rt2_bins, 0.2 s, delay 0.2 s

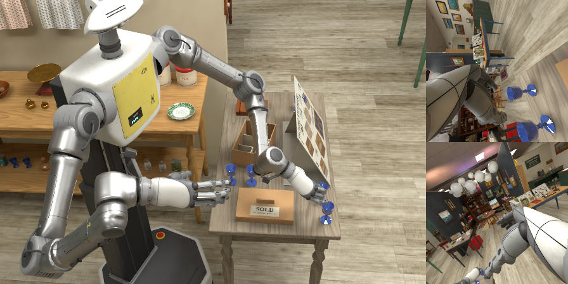R 531 -293 1410, 22 88 -43, 98 -17 14, 104, tips 9 -10 133, 25 112 135, 7 113 135, -11 113 131. L 711 195 938, 49 57 -66, -77 64 -1, 40, tips 12 -12 134, 16 -89 136, 7 -47 80, -11 -43 71. Base. Camera 948 -977 2238, -37 65 -66, 89 45 -6

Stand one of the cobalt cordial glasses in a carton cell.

0 128 128 128 128 128 128 0 128 128 128 128 128 128 128 128 128 128 128 128 132 129 124 129 128 130 157 128 128 128 128 128 128 128 128 128 128 128 128 128 128 128
